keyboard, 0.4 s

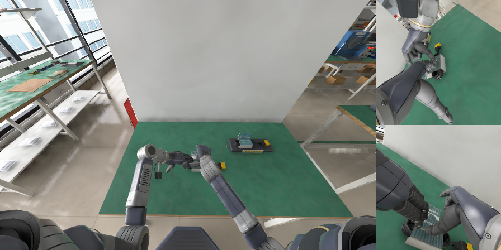R 59 651 401, -11 94 32, 3 -32 95, 64, tips 16 -5 124, 15 106 123, 6 43 74, -10 40 66, -21 39 60. L -43 673 332, 12 99 4, -95 13 -27, 96, tips 14 28 116, 18 -118 115, 3 -123 118, -14 -112 117, -28 -104 103. Base. Camera 714, 0 71 71, 100 0 0

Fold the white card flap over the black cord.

L> d7 f11 s9 q7
